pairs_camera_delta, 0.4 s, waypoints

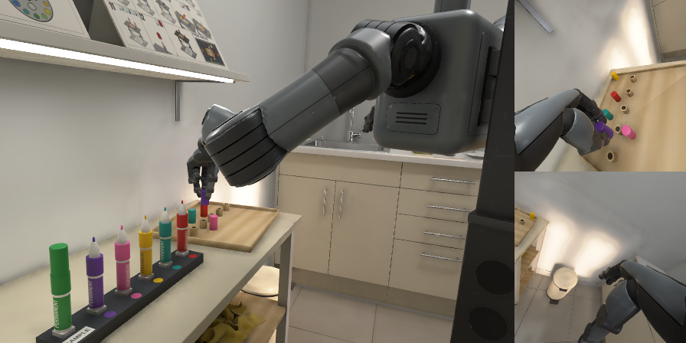R 442 -147 1301, -4 98 19, -70 -16 70, 96, tips 17 -13 122, 29 106 123, 6 107 125, -18 107 121. L -139 57 985, -4 98 19, 54 18 -82, 14, tips 17 -32 123, 25 -63 125, 6 -62 124, -14 -43 56. Base. Camera 358, 4 -98 -18

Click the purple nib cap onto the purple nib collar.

R: position x=+0 y=+0 z=+0 rotation rx=+0.0 ry=+0.0 rz=+0.0 | L: position x=-43 y=-5 z=-94 rotation rx=-0.1 ry=-3.2 rz=-0.6 grip=-14 thumb thumb_x=+2 thumb_y=-19 thumb_z=-6 index index_x=-1 index_y=+9 index_z=-3 middle middle_x=+0 middle_y=+10 middle_z=-4 ring ring_x=+0 ring_y=+0 ring_z=+1 | base forward=+0 left=+0 turn_left=+0.0
